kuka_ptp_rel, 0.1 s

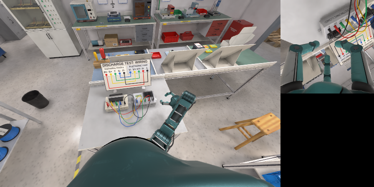R joints 53 26 95 8 -107 -84, 468 -313 154, 72 27 -64, 46 51 73, 50, tips 0 -34 152, 29 17 153, -29 17 153. Torso joints 704. Base. Camera 103 -19 791, 59 -15 -79, -25 -97 0

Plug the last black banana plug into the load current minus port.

PTP_REL {A1 -1.08, A2 0.00, A3 2.46, A4 -3.84, A5 -1.56, A6 -0.63}
GRIP(50.2)
